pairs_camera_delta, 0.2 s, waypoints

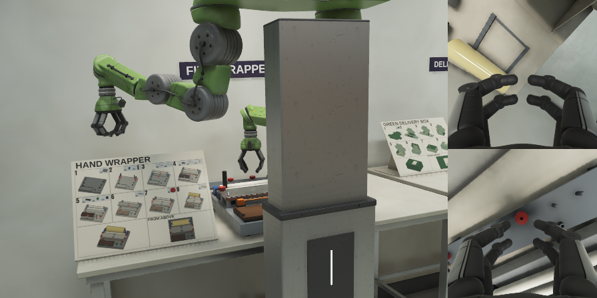R 129 92 1707, 4 99 16, 98 -1 -22, 38, tips 18 -27 146, 18 27 147, -18 27 147, -18 -27 146. L -418 -45 1377, 4 99 15, -60 15 -78, 14, tips 18 15 131, 18 -15 131, -18 -15 130, -18 15 131. Base. Camera 462, -4 -99 -15

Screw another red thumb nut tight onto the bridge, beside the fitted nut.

R: position x=+0 y=+0 z=+0 rotation rx=-0.1 ry=-0.5 rz=-0.2 grip=-1 thumb thumb_x=+0 thumb_y=+0 thumb_z=+0 middle middle_x=+0 middle_y=+0 middle_z=+0 ring ring_x=+0 ring_y=-1 ring_z=+0 | L: position x=+0 y=+0 z=+0 thumb thumb_x=+0 thumb_y=+0 thumb_z=+0 index index_x=+0 index_y=+0 index_z=+0 middle middle_x=+0 middle_y=+0 middle_z=+0 ring ring_x=+0 ring_y=+0 ring_z=+0 | base forward=+0 left=+0 turn_left=+0.0
